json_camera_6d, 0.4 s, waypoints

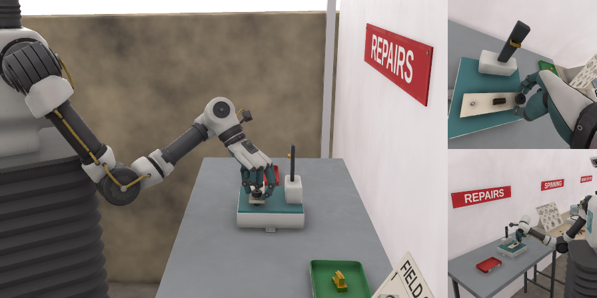R 86 108 1284, 2 95 31, 81 17 -57, 36, tips 15 21 124, 23 72 125, 6 72 125, -10 40 66, -21 39 59. Base. Camera 591, -2 -95 -31
{"arm": {"position": [0.086, 0.108, 1.284], "rotation": [0.589, -0.265, 0.763, 0.808, 0.169, -0.565], "gripper": 0.036, "thumb": [0.015, 0.021, 0.124], "index": [0.023, 0.072, 0.125], "middle": [0.006, 0.072, 0.125], "ring": [-0.010, 0.040, 0.066], "little": [-0.021, 0.039, 0.059]}, "base": [0.000, 0.000, 0.000]}

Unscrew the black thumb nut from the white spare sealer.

{"arm": {"position": [0.086, 0.108, 1.283], "rotation": [0.589, -0.265, 0.763, 0.808, 0.170, -0.565], "gripper": 0.006, "thumb": [0.015, 0.033, 0.124], "index": [0.024, 0.061, 0.126], "middle": [0.006, 0.061, 0.125], "ring": [-0.010, 0.040, 0.066], "little": [-0.022, 0.039, 0.059]}, "base": [0.000, 0.000, 0.000]}
